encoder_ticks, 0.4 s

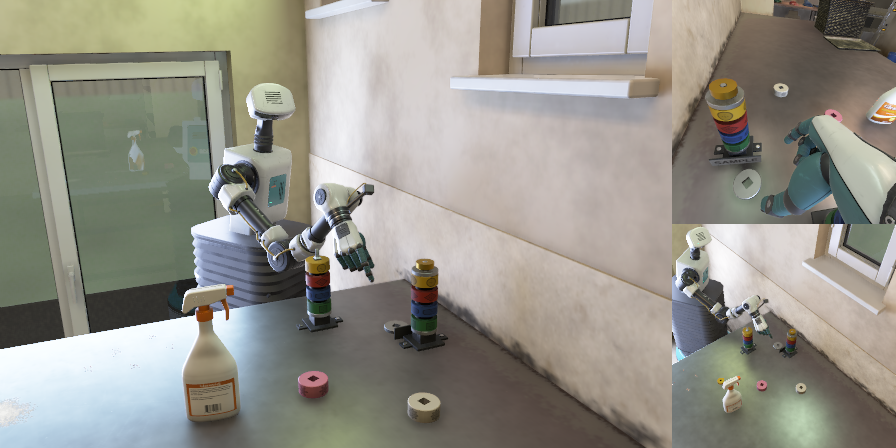R joints 61 6 87 -13 -95 59, 690 -312 162, 40 25 -88, 52 -85 -1, 53, tips 14 0 124, 15 93 126, 6 43 74, -10 40 66, -21 39 59. Torso joints 200. Base. Camera 1416 -1449 665, -57 78 -27, 81 58 -3
2739,2111,3036,1903,967,2721,53,14,0,124,15,93,126,6,43,74,-10,40,66,-21,39,59,200,0,0,2048

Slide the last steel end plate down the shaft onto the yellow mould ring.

2728,2026,2897,1695,1064,2936,53,15,0,124,15,93,125,6,43,74,-10,41,65,-21,39,59,200,0,0,2048
